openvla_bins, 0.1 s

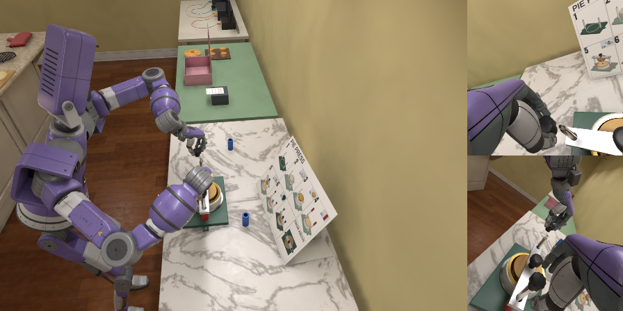R -122 126 1150, 1 66 75, -5 -75 66, 50, tips 15 14 124, 21 80 126, 4 80 125, -13 79 122. L -154 -20 1330, 1 75 66, -75 45 -50, 28, tips 15 -26 124, 21 -68 125, 4 -69 125, -12 -63 122. Base. Camera 1920, -1 -75 -66

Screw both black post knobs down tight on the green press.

128 127 132 121 120 120 134 128 128 128 128 128 128 128 128 128 128 128 128 128 128 128 128 128 128 35 128 128 128 128 128 128 128 128 128 128 128 128 128 128 128
